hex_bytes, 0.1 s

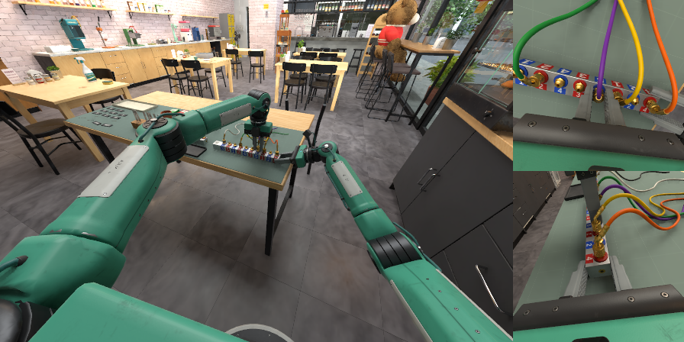R 100 448 624, -86 38 35, 38 0 92, 35. L 7 418 668, 0 100 0, 95 0 -31, 18. Camera 468, 0 64 77, 100 0 0

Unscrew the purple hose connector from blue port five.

800800800800800800C728057F78018017F8AAED66
